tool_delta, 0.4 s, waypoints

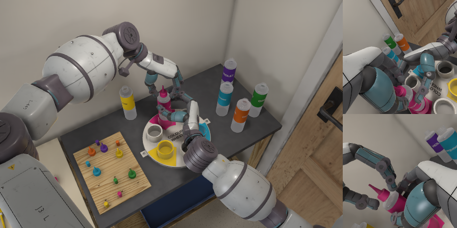R -28 821 648, -78 20 59, 61 1 80, 39, tips 22 28 153, 34 88 154, 9 88 154. L -38 766 652, -1 100 -2, -99 -1 -12, 34, tips 21 -31 153, 34 -85 155, 9 -85 155. Base. Camera 1757, -1 81 59, 100 1 0

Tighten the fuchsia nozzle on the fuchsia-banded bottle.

R500500499500500500486t502525493i499487497m499488496 L501498499503500432500t500500500i500500500m500500500 B500500500
